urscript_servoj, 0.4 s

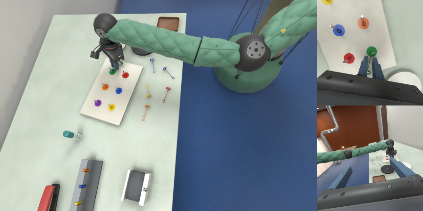R joints 5 30 31 142 -85 72 -18, 526 -329 301, 60 80 -7, 80 -60 1, 110. L joints 73 6 -70 59 -127 89 60, 1007 -85 34, 25 5 -97, 21 -98 0, 13. Torso joints 595. Camera 978 432 692, -7 -34 -94, -86 50 -12
servoj([0.0814, 0.5297, 0.5377, 2.4866, -1.4859, 1.2517, -0.3224]) # right
rq_move(0) # right
servoj([1.2820, 0.0966, -1.2194, 1.0252, -2.2163, 1.5488, 1.0554]) # left
rq_move(224) # left
set_torso([0.595])

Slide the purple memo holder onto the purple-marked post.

servoj([1.3140, 0.1373, -1.1935, 1.1298, -2.2083, 1.6733, 1.2466]) # left
